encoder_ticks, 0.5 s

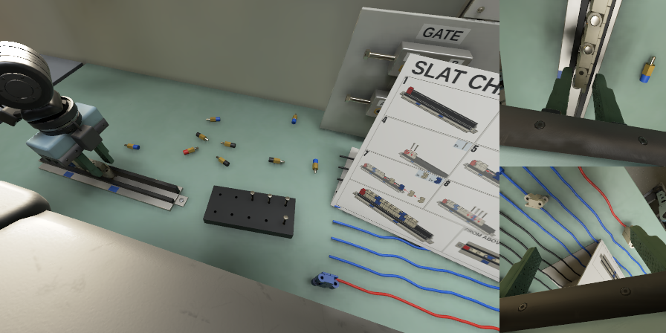R joints -7 79 59 107 88 -115 -51, 337 -574 156, 1 1 -100, -86 51 0, 110. L joints 99 89 -73 128 89 -89 -52, 358 412 55, -1 0 -100, 100 -2 -1, 26. Torso joints 392. Base. Head 17 54. Camera 189 22 436, 56 17 -81, 30 -95 0
1970,2945,2724,3261,3051,738,1463,110,3179,3059,1213,3507,3059,1036,1460,26,392,0,0,2048,2245,2667

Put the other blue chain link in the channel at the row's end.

1970,2945,2724,3261,3050,738,1463,110,3289,2924,1199,3566,3111,950,1654,39,393,0,0,2048,2244,2665
